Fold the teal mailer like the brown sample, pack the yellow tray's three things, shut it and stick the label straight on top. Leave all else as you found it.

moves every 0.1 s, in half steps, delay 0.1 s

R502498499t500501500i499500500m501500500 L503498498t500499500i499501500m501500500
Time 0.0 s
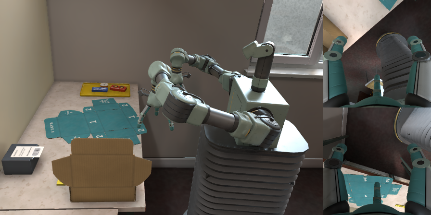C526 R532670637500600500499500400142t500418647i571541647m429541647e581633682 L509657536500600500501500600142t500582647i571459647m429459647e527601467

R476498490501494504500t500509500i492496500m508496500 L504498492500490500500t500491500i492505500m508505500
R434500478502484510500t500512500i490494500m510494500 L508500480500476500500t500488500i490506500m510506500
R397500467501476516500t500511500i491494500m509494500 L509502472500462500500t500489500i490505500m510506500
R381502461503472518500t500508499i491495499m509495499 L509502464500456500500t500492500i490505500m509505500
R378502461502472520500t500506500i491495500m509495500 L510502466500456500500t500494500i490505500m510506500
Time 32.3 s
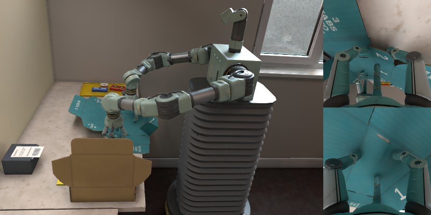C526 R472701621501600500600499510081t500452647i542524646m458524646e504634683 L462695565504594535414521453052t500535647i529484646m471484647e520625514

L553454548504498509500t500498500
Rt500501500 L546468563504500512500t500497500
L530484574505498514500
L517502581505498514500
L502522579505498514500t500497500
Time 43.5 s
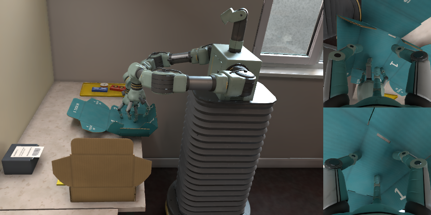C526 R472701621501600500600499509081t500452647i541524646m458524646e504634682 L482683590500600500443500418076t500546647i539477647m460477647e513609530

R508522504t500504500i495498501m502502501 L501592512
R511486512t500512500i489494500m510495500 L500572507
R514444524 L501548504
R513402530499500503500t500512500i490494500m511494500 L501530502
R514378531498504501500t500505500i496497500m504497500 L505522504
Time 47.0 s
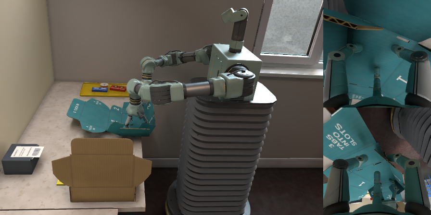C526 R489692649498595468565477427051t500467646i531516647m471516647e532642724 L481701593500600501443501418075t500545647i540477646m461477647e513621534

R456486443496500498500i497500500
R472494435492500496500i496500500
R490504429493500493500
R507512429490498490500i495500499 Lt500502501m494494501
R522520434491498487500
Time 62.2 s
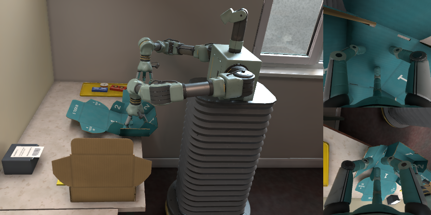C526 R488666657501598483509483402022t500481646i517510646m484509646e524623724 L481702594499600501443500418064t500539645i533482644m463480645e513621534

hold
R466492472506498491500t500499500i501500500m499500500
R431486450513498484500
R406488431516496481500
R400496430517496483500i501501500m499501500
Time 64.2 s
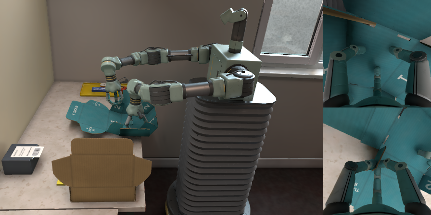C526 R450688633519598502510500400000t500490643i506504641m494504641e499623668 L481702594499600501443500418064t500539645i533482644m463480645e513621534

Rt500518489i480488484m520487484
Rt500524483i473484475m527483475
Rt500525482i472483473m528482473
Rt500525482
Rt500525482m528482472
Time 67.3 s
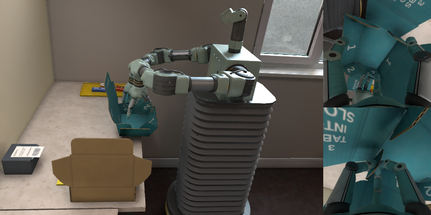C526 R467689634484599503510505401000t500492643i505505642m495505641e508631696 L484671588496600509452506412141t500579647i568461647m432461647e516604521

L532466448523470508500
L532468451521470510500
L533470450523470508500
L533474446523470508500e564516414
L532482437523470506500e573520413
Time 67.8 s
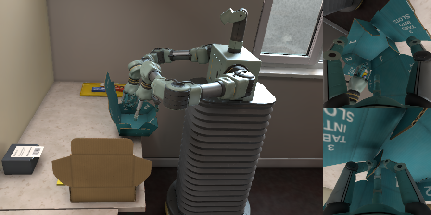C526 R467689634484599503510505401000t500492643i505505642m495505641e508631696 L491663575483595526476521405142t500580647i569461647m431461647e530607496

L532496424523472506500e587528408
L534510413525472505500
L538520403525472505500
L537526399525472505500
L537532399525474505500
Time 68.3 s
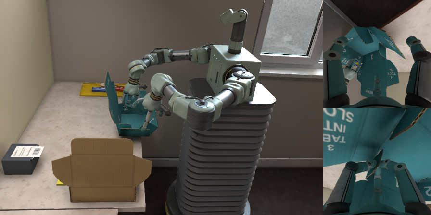C526 R467689634484599503510505401000t500492643i505505642m495505641e508631696 L498665558474589537494537407142t500580647i569461647m431460647e548613479

L536538404523476506500
L528558425516480513500
L521580449508484521500e583526476
L515600475499492527500
L510600493494496526500
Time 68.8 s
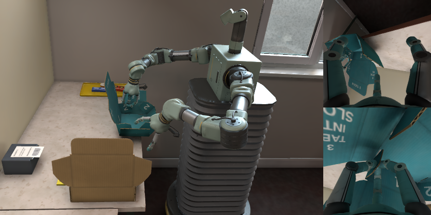C526 R467689634483599503510505401000t500492643i505505642m495505641e508631696 L503678540459580544504549413142t500580647i569461647m431460646e576621466

L507574507490496507500
L501540516487494485500
L495514535486494473500
L493506549487494475500
L494500558494498487500
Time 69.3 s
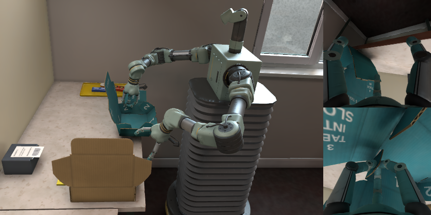C526 R467689634483599503510505401000t500492643i505505642m495505641e508631696 L504691543460584536508542410142t500580647i569461647m431461646e573627468

L497496556501500502500
L499494554504502509500e471516515
L498494553505502511500
L496494554505502511500
L496496554505502511500
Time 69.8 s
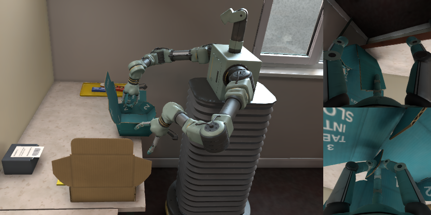C526 R467689634483599503510505401000t500492643i505505642m495505641e508631696 L502691555458583536508543410142t500580647i569461647m431461646e562631473

R511510505502500499500 L499500552507506514500m500499500e491544518
R515514504501500502500 L499504547509508520500i501499500m499499500e509558516
R522522504501500504500e503510505 L501506543512510524500m500498500e523566516
R524528500502500506500e503508505 L501506540512510524500e525562515
R522536500e502506499 L501502529e517542510
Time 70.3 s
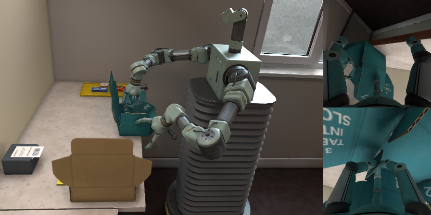C526 R469691634480598503509505401000t500492643i505505642m495505641e508631697 L502691566450574544497550413142t500580647i570460647m430460646e562641477

R514540500503500501500e501512494 L500500514503504508500e507520507
R508534502
hold
L498500501500500500500
hold
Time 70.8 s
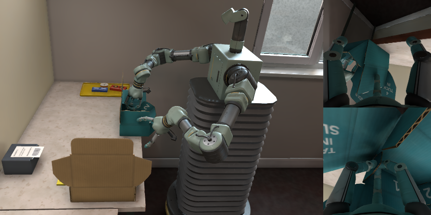C526 R471693633476597504509506401000t500492642i504506642m495505641e508632697 L502692568447570547492551415142t500580647i570460647m430460646e564646478

hold
hold
hold
L495498513505494497500e495520511
L490498524510486493500t500498500i497501500m503501501e493538522
L482494523512484489500t500494502i492505503m508505503e487534524
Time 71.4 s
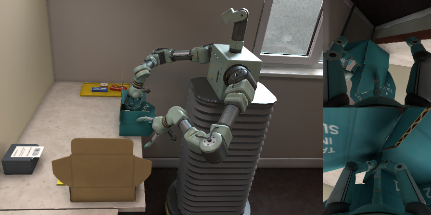C526 R471693633476597503509506401000t500492642i504506641m495505641e508632697 L501692569447570547495553415142t500580647i570460647m430460646e564647478

L477490516510488486500t500485503i481511505m519511505e482518520
L479488508506492488500t500473504i466520504m536520504e483510514
L482490505t500471502i461522501m540522501e487510514
L486494505501496497500t500472499i460523495m540521495e492514513
L485494503t500484499i472517495m527513495e494512512
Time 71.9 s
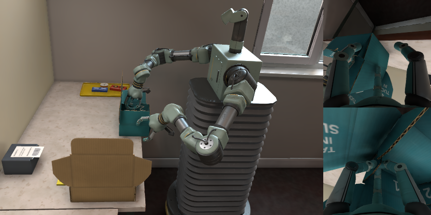C526 R471693633476597503509506401000t500492642i504506642m495505641e508632697 L497689571448571548505559419077t500549651i539477652m461480652e562653482

L490498502499496498500t500524496i528484493m474482493
L486500500t500516497i515488493m486489493
L485494503497498499500t500514497i526483492m472481493
L487492506t500500498i512491494m486489494
L489492508497500502500t500507499i514490495m484488495
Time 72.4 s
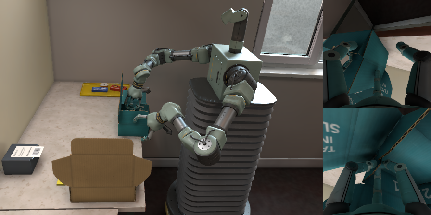C526 R471693633476597503509506401000t500492642i504506641m495505641e508632697 L494689572447571546508558419104t500557647i554470645m447470645e560654484

L488492511495504503500t500504500i507494498m491493498
L490492514492508503500t500502500i503496500m496495500
L491492518492512503500t500497500i494503504m504501503
L493494522492516498500t500491500i484509505m516508505
L494496523491516497500t500482499i472516503m528515503
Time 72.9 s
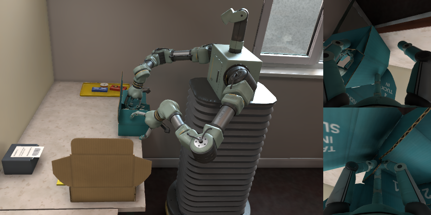C526 R471693633476597504509506401000t500492642i504506641m495505641e508632697 L492687574448572546503555416118t500560647i561465644m438467644e557653486

L497500524490514492500t500473497i460522497m542521497
L500504524488512489500
L500504524487510485500t500491499i480511497m523509497
R506524505 L496506522484508484500t500496500i484507497m514504498
L496506522485506481500t500514502i505493501m491490502
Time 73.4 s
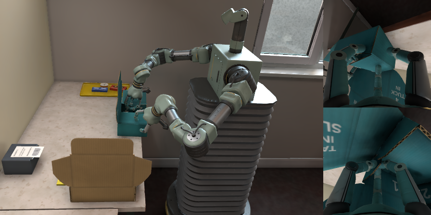C526 R471693633476597503509506401000t500492642i504506641m495505641e508632697 L492687579458579544498547412056t500533645i535484646m468486644e547649491

L497506524483506483500t500509502i502494501m492490503
L499506527484504480500t500513501i508490501m486486503
L501506526484504480500i507491500m490489501
L501504519489502484500m493491501
Li503495500
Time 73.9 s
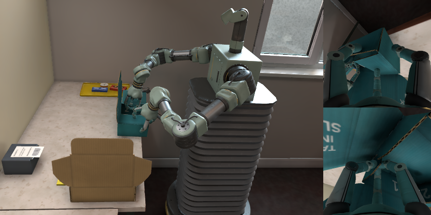C526 R471693633476597503509506401000t500492642i504506641m495505641e508632697 L492687583469588536500538408085t500547646i543475647m454473646e538645497

L502504503497500495500i499500500m501498501
Li498503500m503501500
Li497504500m505503500
Lm507504500
Lm508505500
Lm509506500
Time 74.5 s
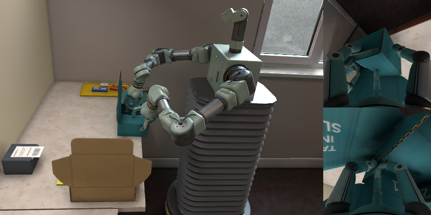C526 R471693633476597503509506401000t500492642i504506641m495505641e508632697 L492688583470589535500537407087t500548646i543475647m451470647e536644499

R505518504 L497504502498500497500i498501500m510507500
R501510502 L492504506494500495500i498502500m511508500
R499500498 L489508508488502489500m511508500
R497492495 L492512510482502481500m510508499
R495488496 L494514509480504475500i497501500
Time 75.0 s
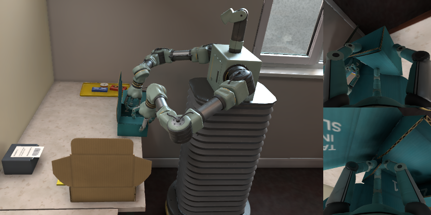C526 R470693633478597504509506401000t500492642i504506642m495505641e508631696 L491688584474591531501533405081t500548646i543477646m459476647e534643501

L497514507478504472500i497500500
L499512503478504472500
L501512502478502472500m502501500
R508506502 L500512500484500477500m500500501
R511516505
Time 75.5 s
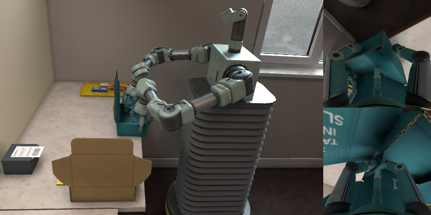C526 R469692632478597504509506401000t500492642i504506642m495504641e507630696 L490691585494598517503517401076t500548646i541477646m464479646e524636511

R513524508 L502500496500500490500t500502500i501498501m496498501
R513530508 L504492495507498485500t500499500i499499500m497499500
R510528508 L503486493512496479500t500504500i504497500m492496500
L501482494516496477500t500500501i500499500m495498500
L498478494518496473500t500506500i506496500m490496500
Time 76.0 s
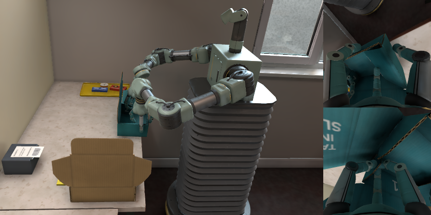C526 R470693633476597503509506401000t500492642i504506642m495505641e508631697 L491689585508598521507520402085t500550647i544474647m458474647e523635513

L495476496518498470500t500501500i501499500m494499500
L489478498516498477500t500502500i502499500m494498500
L486486500t500499500
L482492503t500497500i497502500m502502500
L482496503t500489499i487508499m515509499
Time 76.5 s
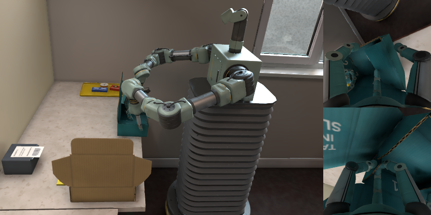C526 R470693633476597503509506401000t500492642i504506642m495505641e508631697 L489686584521593530511528405092t500552647i546473647m451472647e523635513

L482496503t500480497i474515495m527516495
L482498503499498503500t500467491i461523485m541524486
L485500503497498509500t500507501i508496501m494497501
L485504506496498522500t500508502i516491505m483491505
L487510509493498532500t500513502i524486507m469483507
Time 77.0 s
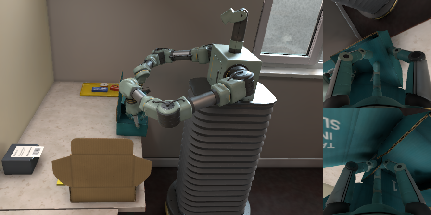C526 R470693633476597504509506401000t500492642i504506642m494504641e508632697 L486686584518594530512528405047t500541646i523487643m477486643e522634515

L491514504491498536500t500503500i508495501
L490520502482498527500t500501500i504497500m485493500
L485528503470500513500i499500500m490495499
L483534504465500502500t500496500i499501500m506504500
L485532503468500500500m508505500
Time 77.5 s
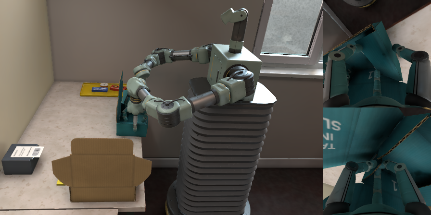C526 R470693633476597504509506401000t500492642i504506642m495504641e508632697 L482690585499599517507517402086t500548647i539476647m449471647e522634515

L490526500477500499500t500495500i496503500m509505500
L494520495486500500500t500495500m510505500
L496514491492500498500t500495500i496503500m510506500
L499512491t500495500i496503500
L500508493497500499500t500495499i496503499m504504499
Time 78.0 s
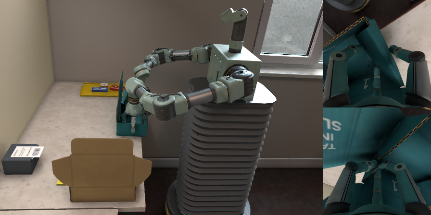C526 R470693633476597503509506401000t500492642i504506642m495504641e508631697 L480696584500600502507502400068t500540647i536479647m462477648e518632523

L502508492t500496500i495503500m505504499
L499504491t500495500m505504499
L499504491t500496500i496503500m505504500
L499504491t500495500i495503500
L499504491t500496500i495503500m505504500
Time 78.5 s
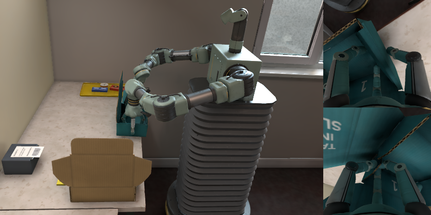C526 R470693633476597503509506401000t500492642i504506642m495505641e508631697 L480697582500600502507502400056t500533647i531481647m467480647e518632523

L500502493t500495500i495503500
L500502493t500496500i495504500m506504500
L500500493501500497500t500495500i495504499m507505499
L499500491501500494500t500496500i494504499
L499500491501500494500t500495500i494504499m506504499
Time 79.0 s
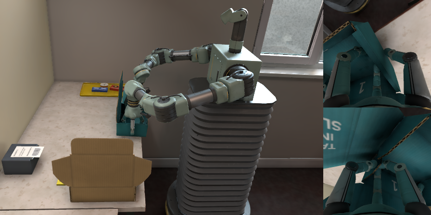C526 R470693633476597503509506401000t500492642i504506642m495505641e508631697 L479698581501600502507502400045t500526647i528484647m472483647e518633522

L499500491501500494500t500496500i493504499m506505499
L499498491503500493500i498501499m509506499
L499498491503500493500t500487494i481511491m519512491
L499498491503500493500t500475485i467520478m534520478
L502498492503498493500t500469479i460524468m541525467
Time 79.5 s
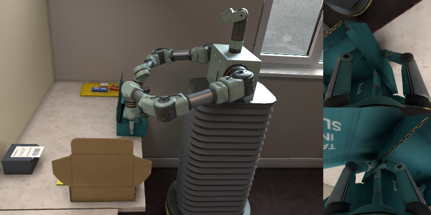C526 R470693633476597503509506401000t500492642i504506642m495505641e508631697 L479698579506600504507503400032t500519645i521486646m478485647e518633522

L502498492i468523473m532524473
L501496494503500498500t500471481i480519483m518518485
Lt500475485i478517481m520516483
L501496497503500501500t500476485
L501496497503500501500i477517478m521517480
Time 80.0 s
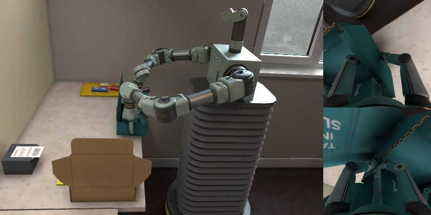C526 R470693633476597503509506401000t500492642i504506642m495504641e508631697 L479698578508600505508505400004t500512643i505493640m495492639e519633521

L501496497504500499500m521517481
R504510499 Lt500473483i475519476m523518479
R498490494
R497482492 L501496497i474519474
R495482493 L503496498501500502500i474520473m524518477
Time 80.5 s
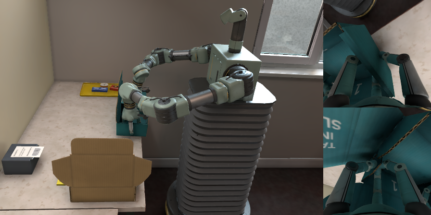C526 R470693633478597504509506401000t500492642i504506642m495504641e508631696 L479698578509599507508506400004t500512644i505493640m495492640e519633520

L504496499i475519476m523518478
R504494499
hold
hold
R496498498500500500500t500520487i478484479m523486480 L494498499t500478486i480516482m518515484
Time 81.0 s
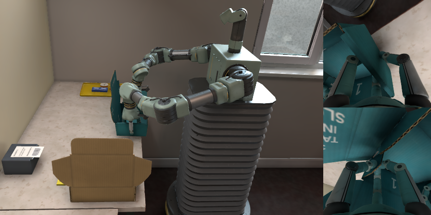C526 R470691632478598504509506401000t500492642i504506642m495504641e507629696 L479698577508599507508506400004t500512644i505493641m495492640e519633519

R483498497t500515492i484487486m518489487 L484498499t500483491i486512489m512512491
R467500494t500511494i488489490m514491491 L468500496t500487494i490510493m508510494
R454500493t500510495i490491492m511493493 L452500494t500489495i492508494m506508495
R451502493t500508496i492493494m509494494 L449500494t500490496i494507496m504507497
R457500494t500507496i494494495m507495495 L457500494t500491496i495506496m503505497
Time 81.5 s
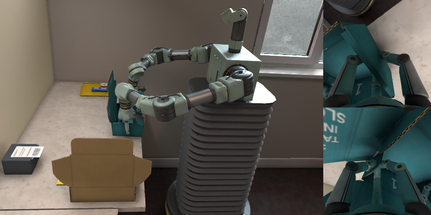C526 R462691632478598504509506401000t500491644i505506642m494504642e506629692 L471698577508599507508507401006t500513645i506493642m494493641e517632524

R472500495t500503498i497497498m504498498 L473500497t500492496i496505497m502505498
Rt500500499i499500500m500499500 L486500497t500493496i497505497m501504498
Rt500499500i501500500m499501500 Lt500494497
Rt500498500i502501500m498501500 Li498505498m501504499
Rt500497500i504501500m497502500 Lt500494498i498504498m500504499
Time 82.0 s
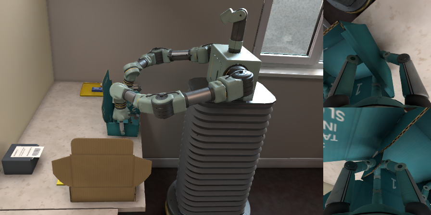C526 R458691631478598504509506401003t500489644i505507643m492505643e505629690 L467698576508599507508507401007t500514645i506493642m494492641e516631527

Rt500492501i509504501m494504501
Rt500489503i513505503m492505503
Rt500492502i510504503m492505503 Lt500493498i496505498m502505499
Rt500496502m494503503
Ri503500502
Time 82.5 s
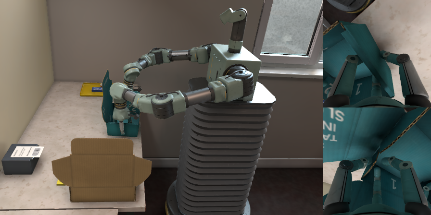C526 R458692631478598504509506401027t500478646i518512646m483510646e505629690 L467698576508599507508507401007t500514646i507493642m494492642e516631526

Ri502500501m497501501 Li496505497
hold
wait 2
R504474499
R510436500t500499500
R521420495498494497500t500491500i508504500m492505500
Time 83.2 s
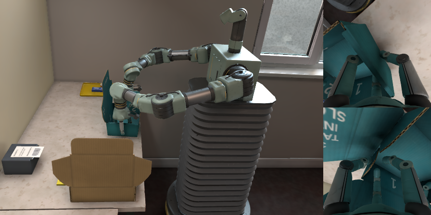C526 R459689631479598504509506401030t500477647i520512647m480511647e505629690 L467698576508599507508507401006t500514646i506493642m494492642e516631526

R535436483496482491500t500483500i515509500m485509500
R544460472495474486500t500476500i521512500m479512500
R546472468494470485500i517510500
R546474468494470485500
R546474468494468485500
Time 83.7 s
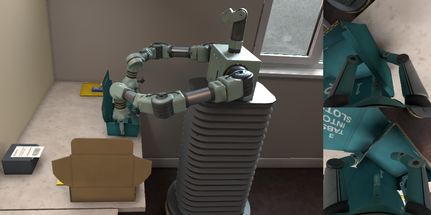C526 R466678626486599498525502403077t500453647i540523647m460523647e504621691 L467698576508599507508507401006t500514646i506493642m494492642e516631526

R538478474495476486500m498501500
R521486485497486492500m499501500 Lm502505497
hold
hold
hold
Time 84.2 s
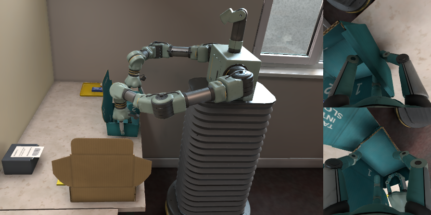C526 R472675622493600494538497407082t500451647i542525647m458524647e504620690 L467698576508599507508507401006t500514646i506493642m494492641e516631527

hold
hold
R504498502
Li495505496m503505497
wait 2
R515502483500492500500
R528504466499484498500
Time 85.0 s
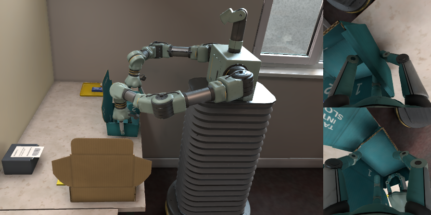C526 R472675622493600494538497407082t500451647i542525647m458524647e504620690 L467698576508599507508507401006t500514646i506493642m494492641e516631527

R539508454499478498500
R541508450497478499500
R542508451497478499500
R542506451499478498500
R539506451499478498500
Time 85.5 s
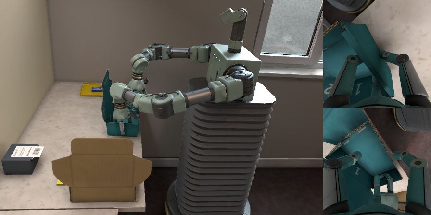C526 R479677613495600492551496414082t500451647i542525647m458524647e502622685 L467698576508599507508507401006t500514646i506493642m494492641e516631527

R537508448499480498500
R527506445
R517504440500494500500
R508502438
R505502438
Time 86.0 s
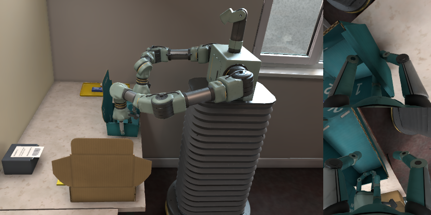C526 R486679601497600491561495421082t500451647i542525647m458524647e500623675 L467698576508599507508507401006t500514646i506493642m494492641e516631527

R504500436
R505502441
R503506459
R504512481
R502514496
